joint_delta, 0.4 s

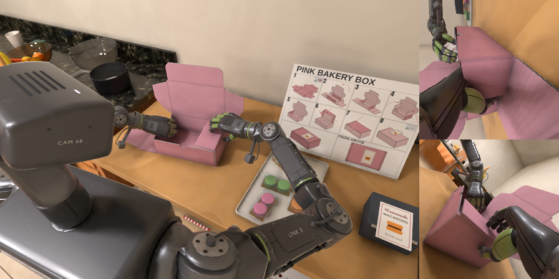R joints 60 39 -63 85 126 -42 -79, 545 -33 82, 29 56 -78, -2 82 58, 46, tips 15 18 124, 20 78 125, 4 81 125, -13 79 122, -28 81 109. L joints 77 60 -94 103 96 -21 -79, 548 188 24, 72 -6 -70, 8 100 0, 0, tips 15 -43 122, 16 -55 125, 4 -53 124, -13 -50 121, -27 -52 109. Torso joints 387. Base. Camera -79 -308 714, 64 33 -69, 40 -92 -7

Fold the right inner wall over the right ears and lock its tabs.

R597499381519391514604488t500506500i500493500m500494500r500492500l500492500 L491498500494505508484500t497484493i504519491m500506497r501500500l500500500
